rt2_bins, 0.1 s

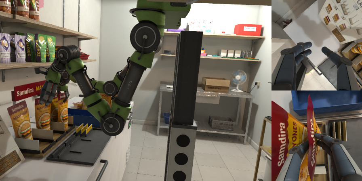R 723 -413 1100, 0 -37 -93, -100 0 0, 0, tips 0 -9 147, 12 1 146, -12 4 148. L 512 242 1251, 26 26 -93, 71 -71 0, 26, tips 0 22 145, 12 -21 146, -12 -21 147. Base. Camera 18 1101 1477, 11 -98 -17, -99 -12 6

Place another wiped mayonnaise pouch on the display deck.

0 128 128 128 128 128 128 255 128 128 128 128 128 128 128 128 128 128 128 128 128 128 128 203 128 128 128 128 128 128 128 128 128 128 128 128
